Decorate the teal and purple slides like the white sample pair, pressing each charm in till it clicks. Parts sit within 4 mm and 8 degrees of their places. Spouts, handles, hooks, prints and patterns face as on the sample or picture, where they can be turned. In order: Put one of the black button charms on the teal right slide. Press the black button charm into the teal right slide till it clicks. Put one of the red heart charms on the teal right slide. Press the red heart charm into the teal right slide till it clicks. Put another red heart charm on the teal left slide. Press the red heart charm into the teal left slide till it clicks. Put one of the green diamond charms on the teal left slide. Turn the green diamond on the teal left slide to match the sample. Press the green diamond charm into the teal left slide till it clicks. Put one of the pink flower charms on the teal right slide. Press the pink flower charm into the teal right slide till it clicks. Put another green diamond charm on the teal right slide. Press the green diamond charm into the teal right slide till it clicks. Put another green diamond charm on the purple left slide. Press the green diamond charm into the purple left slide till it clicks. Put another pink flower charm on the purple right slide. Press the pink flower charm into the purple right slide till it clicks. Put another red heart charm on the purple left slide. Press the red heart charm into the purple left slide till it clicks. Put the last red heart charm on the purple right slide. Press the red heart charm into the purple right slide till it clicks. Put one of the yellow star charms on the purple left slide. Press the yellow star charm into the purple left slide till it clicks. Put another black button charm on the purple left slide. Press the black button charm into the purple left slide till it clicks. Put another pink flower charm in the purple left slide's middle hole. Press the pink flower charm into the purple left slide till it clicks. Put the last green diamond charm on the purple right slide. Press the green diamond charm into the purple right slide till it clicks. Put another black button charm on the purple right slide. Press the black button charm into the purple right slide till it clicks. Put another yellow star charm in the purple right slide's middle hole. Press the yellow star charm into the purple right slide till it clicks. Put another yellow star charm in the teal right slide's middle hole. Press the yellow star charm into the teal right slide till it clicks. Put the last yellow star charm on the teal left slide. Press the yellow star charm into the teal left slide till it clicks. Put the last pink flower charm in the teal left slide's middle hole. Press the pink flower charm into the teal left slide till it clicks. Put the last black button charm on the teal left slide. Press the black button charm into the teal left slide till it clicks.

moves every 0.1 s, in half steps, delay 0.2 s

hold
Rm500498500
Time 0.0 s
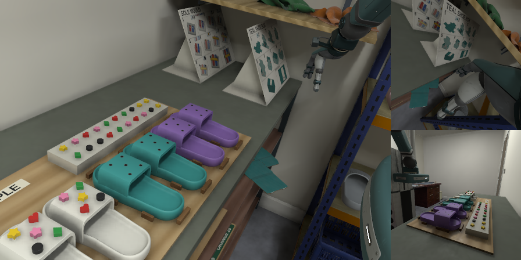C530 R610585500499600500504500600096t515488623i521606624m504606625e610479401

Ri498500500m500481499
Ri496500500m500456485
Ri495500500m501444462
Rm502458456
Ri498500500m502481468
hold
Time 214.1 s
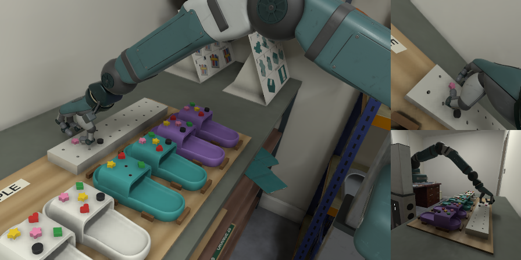C530 R446619421501600506410498544014t518527607i517568608m507544574e535516372

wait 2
R498514501t500504500i500495500
R498526501
R498524501i500495500
Rt500502500i501495500
R501504497t500502500i501495500
R501502497t500498500
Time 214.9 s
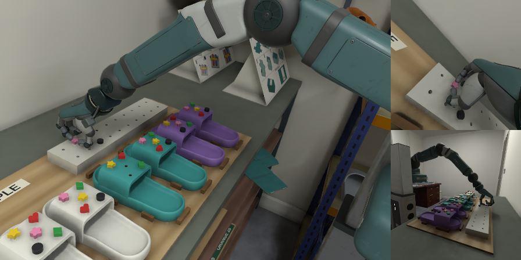C530 R445622422501600506410498544008t517530606i518562608m507544574e534519372

Rt500499500i500499500
Rt501502499i500499499m500500499
Ri500498499m500500497
R500502500t500504499i500497499
Ri501496499m500500497
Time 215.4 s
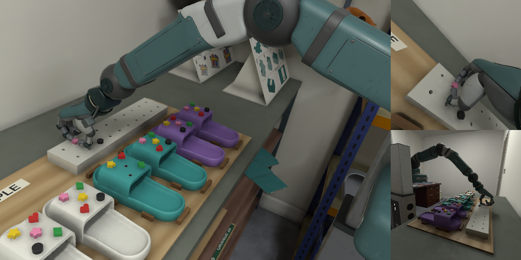C530 R446622421501600506410498544006t518531606i518560607m507544573e534519372

R500500500m500500497
R500494500m500500497
R502484499m500500497
R506464498
R514450492m500500497
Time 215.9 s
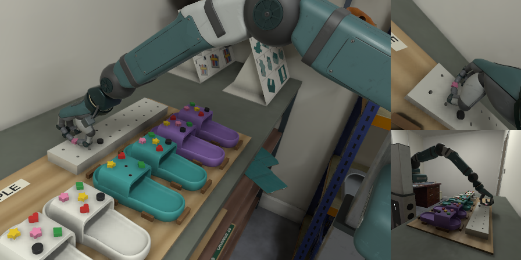C530 R446621421501600506410498544005t517532606i519560608m507544568e534518372

R535442474498500501500
R555442456
R572454445
R582470438
R587486434497500499500
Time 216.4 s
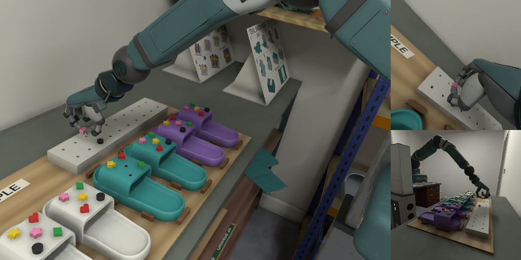C530 R456608413500600506410497544005t517532606i519560608m507544565e542499367

R585496435
R580502437497500499500
R570506446
R555506456
R537506471497500499500
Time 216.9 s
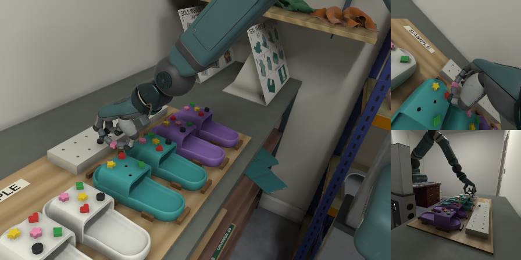C530 R477606397499600505410497544005t517532606i519560608m507544565e551484360

R519504483
R506502493
hold
hold
hold
hold
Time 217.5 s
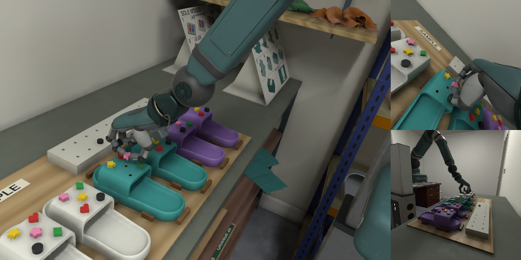C530 R482607393500600503410498544005t517532606i519560608m507544565e553482358

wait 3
R500510500497506503500
R500518500493512505500
R499520498493510503500
R499516498
R500514500
R500512500
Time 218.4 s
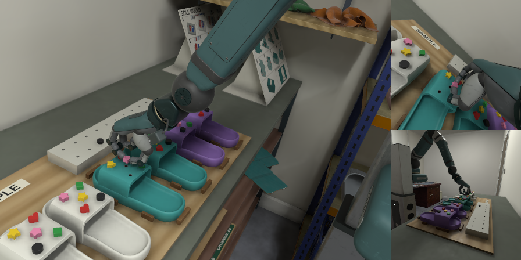C530 R482610393498600500413498549005t517532606i519560608m507544565e551484360

hold
hold
hold
hold
hold
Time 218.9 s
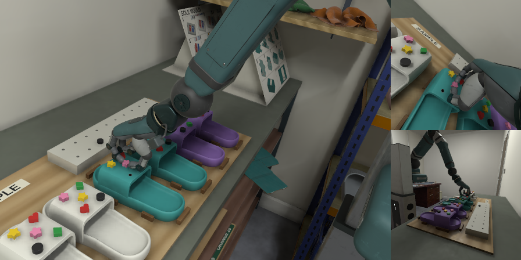C530 R482612393498600500413498549005t517532606i519560608m507544565e550485360

Rt500501500i500498499
Rt499500500i500499500
Rt500498500i500502500
Rt500495501i500504500
Rt500493501i499507500m500500502
Rt500495500i499506500m500499505
R500500500t500499499i499503500m500500506
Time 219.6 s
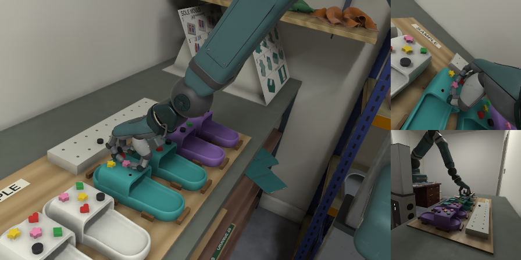C530 R482612393498600500413498549012t517528607i518564608m507544566e550485360

Rm500500506
R500492500499500498500
R500480500496500495500m500500503
R508476494494500492500
R523486482493500490500
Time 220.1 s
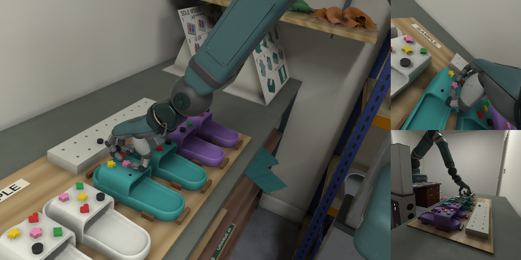C530 R482611393499600499413500550014t517526606i517567608m507543573e551484360

R526496480494500492500
R515498489
hold
hold
hold
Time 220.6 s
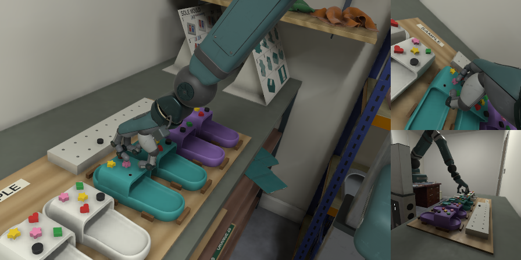C530 R486609390505600495413506550014t517526606i517567608m507543574e553481358

hold
R500508500
R500518500498500496500
R500534500495500489500
R502548499491500484500
R505548496494500485500i499502503
R508536494496498491500
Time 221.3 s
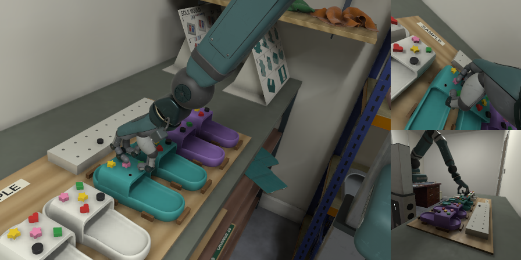C530 R485611390508600494414510550012t517526606i518564604m507543574e551484359

R512504493503498501500i498506508
R511476495506500508500i498507509
R494470516506500508500i498508509
R474476540504502505500i499504504
R456490560503502501500i500499500
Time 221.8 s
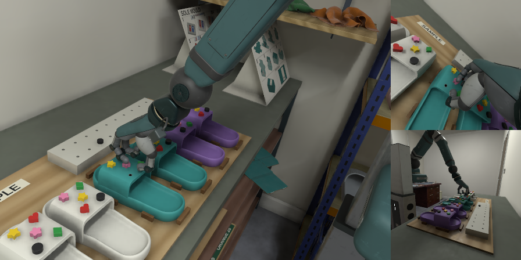C530 R485609390505600495414506550014t517527606i517567608m507543574e553481358

R447498573503504501500i501497497
R443502579505504502500
R445508578506504504500
R445516578
R446524576503504503500
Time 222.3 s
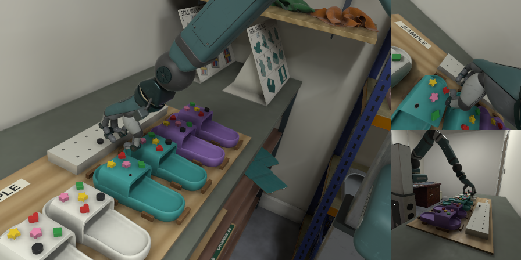C530 R473607407503600498415503552014t517526606i517567608m507543574e548490366

R454536564504502505500
R463544551506500504500
R479542533
R490536517505498502500
R498522505
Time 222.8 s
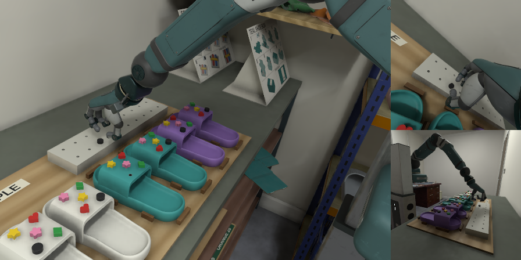C530 R461616423501600502416500554014t517526606i518567608m507543574e541506373

R500508500
R499500498501500502500
hold
hold
hold
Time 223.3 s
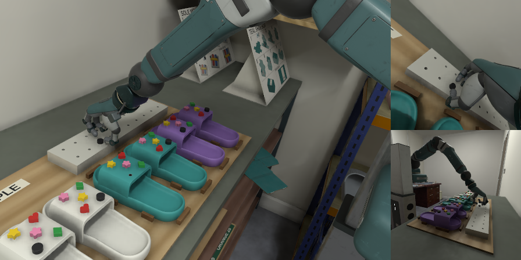C530 R460620425500600504415498553014t517526606i518567608m507543574e540508374

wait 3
R499514503t500504500i500495500
R499526503
R499522503i500495500
Rt500502500i500495500
R500504500t500502500
R500502500t500499500i500495500
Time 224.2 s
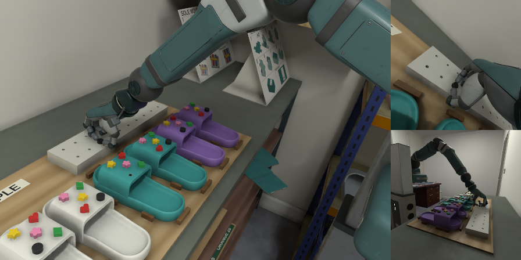C530 R460622425500600504415498553009t517529606i518563607m507543574e539510375

Rt500497500i501495500
hold
Rt500502499i500499499
Rt501505499i500498498m500500497
hold
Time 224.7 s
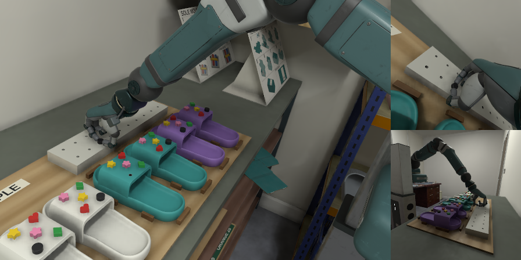C530 R460622425500600504415498553008t517528606i519558608m507543574e539510375

R502500499m500500497
R500492500t500502499m500500497
R500482500m500500497
R504464494i501496498m500500497
R511452484
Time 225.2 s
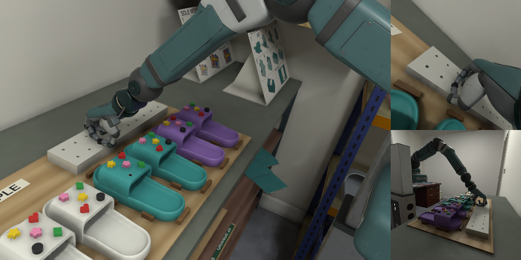C530 R460622425500600504415498553004t518532606i518559607m507544570e540509374

R523442464500496500500i501496499m500500497
R538444442500494500500
R552456425500494500500
R558470414499492498500m500501498
R559486409499490498500
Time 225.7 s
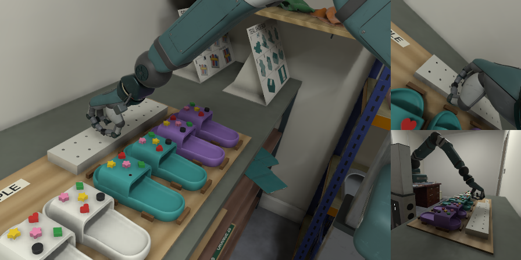C530 R466609416499600504414497551004t518532606i519559608m507544566e546493367

R559496409499490498500
R557502414499492498500
R548504425499492498500
R537506440499492498500
R526506458
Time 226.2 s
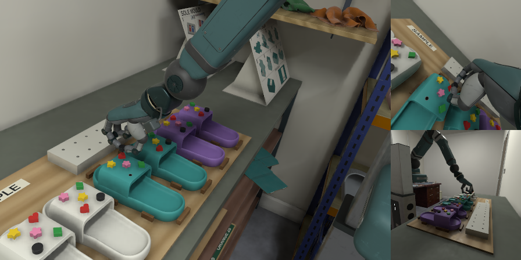C530 R481606394499600504410497544005t518532606i519559608m507545564e553481358

R512504477
hold
R499500498500500500500
hold
hold
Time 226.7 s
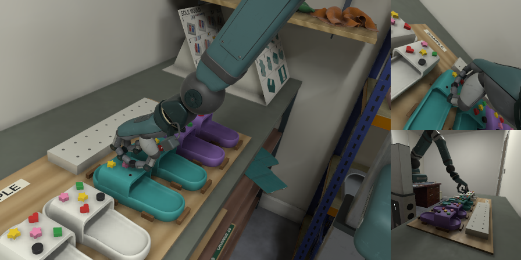C530 R486607387499600504409498541005t518532606i519559608m507545564e554479356

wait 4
R498510494
R496518491
R497520493500500500500
R498514496500500500500
R500514500
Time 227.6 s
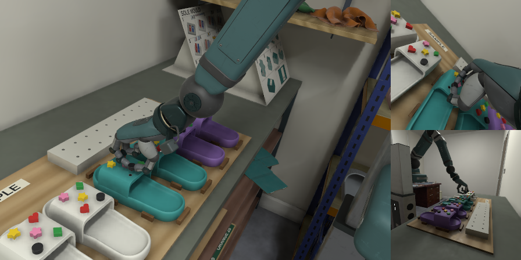C530 R485610386499600503409498541005t518532606i519559608m507545564e552481356

R500512500
R500508500
hold
hold
hold
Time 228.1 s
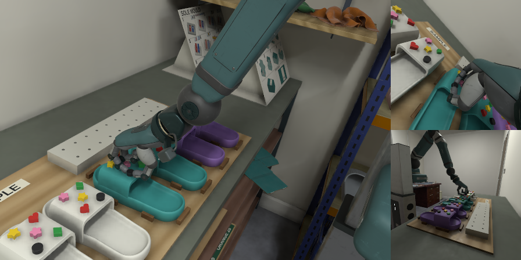C530 R485612385499600503409498541005t518532606i519559608m507545564e551483357

hold
Rt499500500i500498499
Rt499500500i500499500
Rt500498500i500502500
Rt500496501i500504500
Rt500493501i499509500m500499502
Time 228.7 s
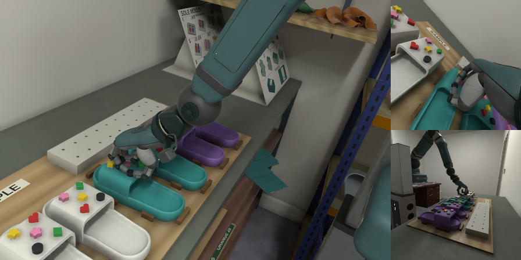C530 R485612385499600503409498541005t517532606i518559608m507545564e551483357

Ri499508500m500499505
Rt500499500i499504500m500499507
Rm499500506
R498492501499500498500m499500505
R498480501497500493500
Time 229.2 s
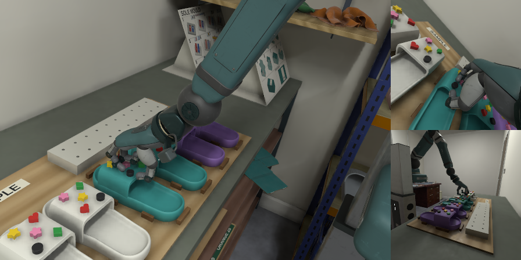C530 R485612385499600503409498541015t517526607i518567608m507543570e551483357

R508476494496500491500m500500502
R527486486493500490500
R530496485496500491500
R518500490
hold
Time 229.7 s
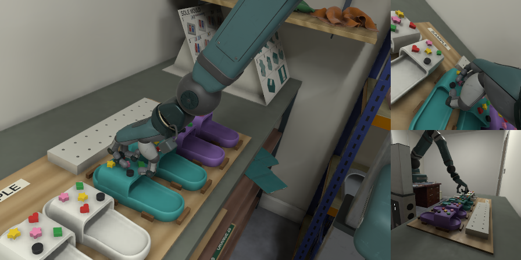C530 R488609383506600500409505541013t517527607i517567608m506543574e554479355

hold
hold
hold
R500506500
R500516500499500498500
R500528500497500493500
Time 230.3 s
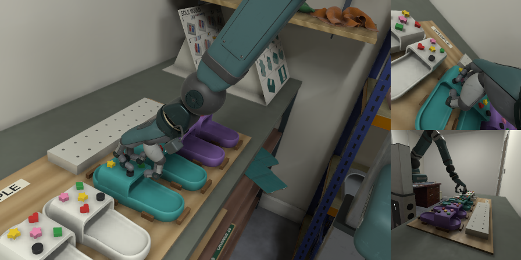C530 R490609383507600500409506541013t517527607i517567608m506543574e554479355

R500538500493500488500
R504538498494500487500
R507532497496500491500i499504506
Ri498505507
Ri498506508
